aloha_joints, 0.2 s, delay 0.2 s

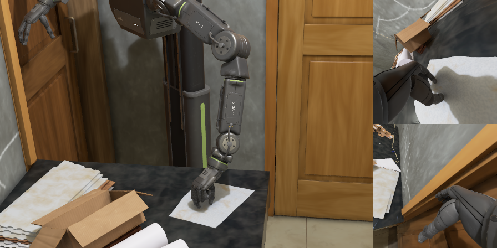R joints 129 18 -114 115 81 -68 98, 471 5 1200, 0 0 -100, 100 0 0, 81, tips 13 -10 103, 18 89 104, 3 90 105, -11 90 102, -24 88 86. L joints -28 74 -35 66 42 19 26, 242 608 764, 2 16 -99, -99 12 0, 16, tips 11 -19 104, 12 -60 105, 5 -36 62, -8 -34 56, -18 -33 50. Torso joints 835. Camera 1121 1870 1791, -49 -75 -44, -82 57 -5
[-0.491, 1.300, -0.615, 1.150, 0.740, 0.338, 0.456, 0.20, 0.011, -0.019, 0.104, 0.012, -0.060, 0.105, 0.005, -0.036, 0.062, -0.008, -0.034, 0.056, -0.018, -0.033, 0.050, 2.243, 0.313, -1.990, 2.002, 1.416, -1.188, 1.714, 1.00, 0.013, -0.010, 0.103, 0.018, 0.089, 0.104, 0.003, 0.090, 0.105, -0.011, 0.090, 0.102, -0.024, 0.088, 0.086, 0.835]

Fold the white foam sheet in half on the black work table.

[-0.878, 1.125, -0.075, 1.492, 0.968, 0.075, -0.051, 0.16, 0.014, -0.023, 0.104, 0.013, -0.055, 0.104, 0.005, -0.036, 0.062, -0.008, -0.034, 0.056, -0.018, -0.033, 0.050, 2.243, 0.310, -1.989, 1.999, 1.417, -1.189, 1.713, 1.00, 0.013, -0.010, 0.103, 0.018, 0.089, 0.104, 0.003, 0.090, 0.105, -0.011, 0.090, 0.102, -0.024, 0.088, 0.086, 0.835]
